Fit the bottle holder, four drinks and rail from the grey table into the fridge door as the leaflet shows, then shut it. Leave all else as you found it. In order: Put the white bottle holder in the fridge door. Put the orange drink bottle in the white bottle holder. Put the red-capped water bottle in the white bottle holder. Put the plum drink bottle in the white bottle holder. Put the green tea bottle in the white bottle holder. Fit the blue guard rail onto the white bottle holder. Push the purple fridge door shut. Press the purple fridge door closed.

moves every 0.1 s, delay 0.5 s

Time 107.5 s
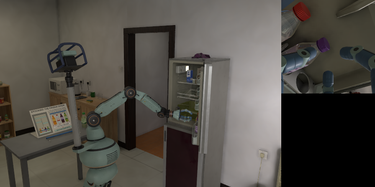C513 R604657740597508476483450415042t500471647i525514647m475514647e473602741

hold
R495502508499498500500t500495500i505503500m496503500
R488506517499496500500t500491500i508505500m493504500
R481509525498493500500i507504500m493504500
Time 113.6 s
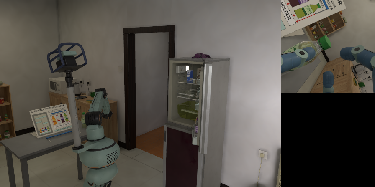C513 R352694882409506542533450580042t500470645i525514645m476514645e399621805

R491500504
hold
hold
hold
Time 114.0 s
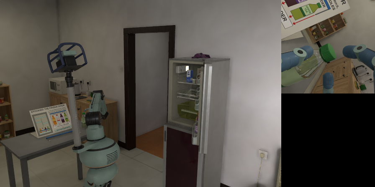C513 R340697888409506542533450580051t500466646i529517647m471517647e393625806

R499501500500500499500t500505500i495497500m504498500
hold
Rm504498500
Rt500505500i495497500m504497500
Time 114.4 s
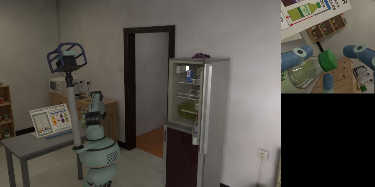C513 R335697890410506542534450580052t500466646i529517647m470517646e391627807

Ri495497500m504497500
Rt500504500m504497500
Rt500504500i495497500m504498500
Rt500504500i495497500m504498500
Rt500504500i495497500m504498500
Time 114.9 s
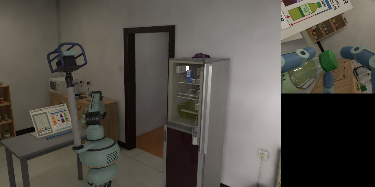C513 R335697890410507542533450580043t500470646i525515647m474515646e391627806

Rt500504500i495497500m504498500
Rt500502500i495497500m499500500
Rt500499500i495497500m499500500
Rt500502499i498499499m503498499
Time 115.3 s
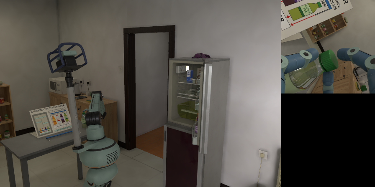C513 R335697890410507542533450580033t500475646i520512647m478512646e391627806

Rt500510496i489494494m514492494
R500501500t500516493i482489488m521488489
R500500500t500516493i481489488m520488489
R500496500
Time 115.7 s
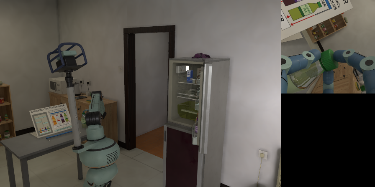C513 R335697890410507542533450580026t500479647i515509647m480512647e391627806

R500491500
R500486500t500516493i481489488m521488489
R500484499t500518491i480488486m524488486
R500486499t500520490i478486484m526487484
R500489500500500500500t500521489i477486483m527486483
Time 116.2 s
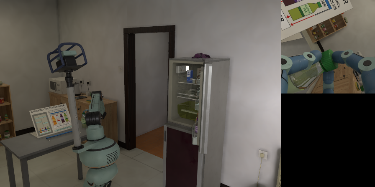C513 R335697890410507542533450580021t500480646i513507646m481511646e391627806

hold
R500498500
hold
hold
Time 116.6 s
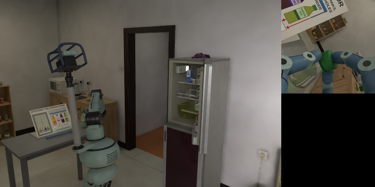C513 R335692889410507542533450580021t500480646i512507646m481510646e391623805

R503489499500501500500
R508481498500503500500
R522480494500508500500
R538485490500513499500
R551488485501516499500
